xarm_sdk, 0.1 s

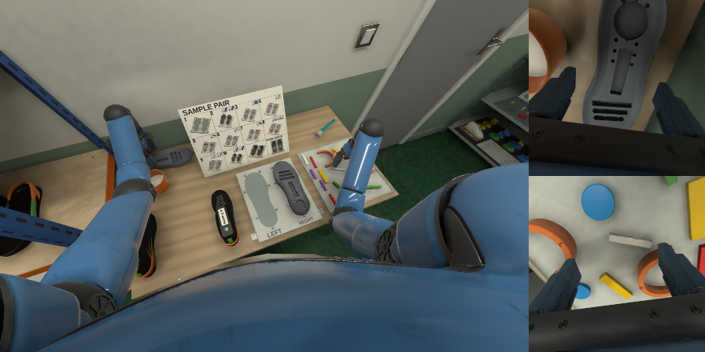R 488 -450 63, 8 -5 -100, 0 100 -5, 94. L 664 386 74, -1 -1 -100, 98 19 -1, 94. Base. Head -10 60. Camera 96 -11 742, 49 -9 -87, -18 -98 0
right.set_servo_cartesian([487.5, -450.0, 62.9, -177.3, 4.8, -179.9])
right.set_gripper_position(850)
left.set_servo_cartesian([663.8, 385.6, 73.9, -179.5, 0.6, 100.8])
left.set_gripper_position(849)
base.move(0.0, 0.0, 0.0)
head.move(-10.2, 60.1)

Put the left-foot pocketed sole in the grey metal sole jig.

right.set_servo_cartesian([486.9, -450.1, 62.5, -177.3, 4.8, -179.9])
left.set_servo_cartesian([669.8, 391.7, 66.5, -180.2, 0.3, 99.5])
base.move(-0.1, 0.0, 0.0)
head.move(-10.3, 60.0)
